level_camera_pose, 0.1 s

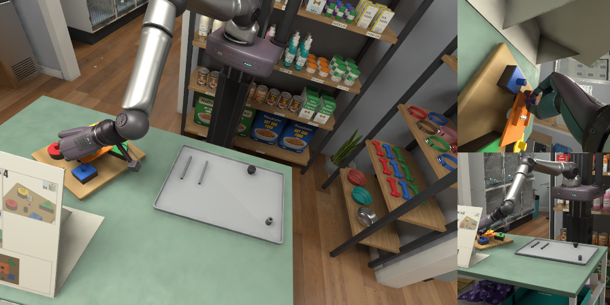R -328 561 448, -48 71 51, -73 0 -68, 3, tips 16 33 124, 16 59 126, 7 45 66, -10 42 59, -22 40 53. Base. Camera 633, 15 72 68, 98 -21 0
R418640362452571551427500432003t500500500i500500500m500500500r500500500l500500500 B500500500

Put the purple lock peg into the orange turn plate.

R418640362452571551427500432005t500498500i500502500r500500499
